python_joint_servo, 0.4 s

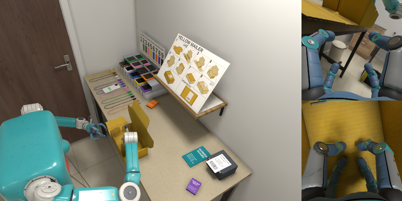R joints 68 34 -59 95 -102 67 -56, 482 -6 873, 10 50 -86, 59 -72 -35, 31, tips 0 -22 123, 22 0 123, 0 23 124, -23 0 123. L joints -10 44 -20 108 -30 40 -137, 357 211 816, 49 -86 11, -36 -9 93, 76, tips 0 45 123, 45 0 123, 0 -45 123, -45 0 123. Torso joints 387. Base. Camera 242 -761 1900, 35 67 -65, 89 -46 0
right.servo_j([1.183, 0.592, -1.023, 1.660, -1.780, 1.174, -0.984])
right.gripper.move(0.031)
right.move_thumb(0.000, -0.022, 0.123)
right.move_index(0.022, 0.000, 0.123)
right.move_middle(0.000, 0.023, 0.124)
right.move_ring(-0.023, 0.000, 0.123)
left.servo_j([-0.178, 0.773, -0.351, 1.882, -0.520, 0.701, -2.395])
left.gripper.move(0.076)
left.move_thumb(0.000, 0.045, 0.123)
left.move_index(0.045, 0.000, 0.123)
left.move_middle(0.000, -0.045, 0.123)
left.move_ring(-0.045, 0.000, 0.123)
torso.move(0.387)
base.move(0.000, 0.000, 0.000)

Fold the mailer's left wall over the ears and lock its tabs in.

right.servo_j([1.168, 0.585, -1.036, 1.645, -1.784, 1.168, -0.996])
right.gripper.move(0.043)
right.move_index(0.021, 0.000, 0.123)
right.move_middle(0.000, 0.034, 0.127)
right.move_ring(-0.044, 0.000, 0.127)
left.servo_j([-0.094, 0.764, -0.369, 1.812, -0.520, 0.703, -2.368])
left.gripper.move(0.077)
torso.move(0.386)
